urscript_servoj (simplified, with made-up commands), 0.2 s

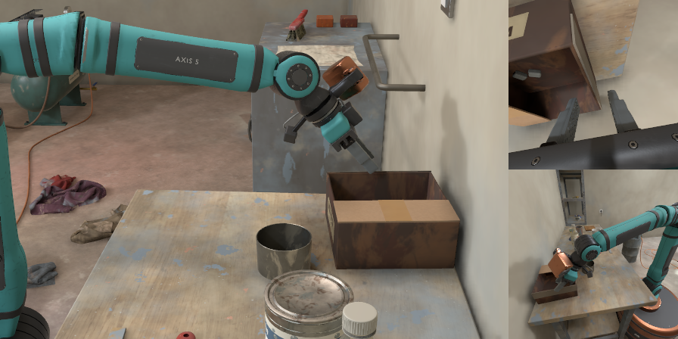R joints -15 -2 104 -12 38 18, 756 161 995, 65 5 -76, -7 100 0, 42. Camera 642 -1001 1498, -8 91 -41, 100 8 -1
servoj([-0.2668, -0.0389, 1.8188, -0.2015, 0.6661, 0.3082])
rq_move(159)

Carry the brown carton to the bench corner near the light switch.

servoj([-0.2616, -0.0050, 1.8310, -0.2094, 0.6194, 0.3160])
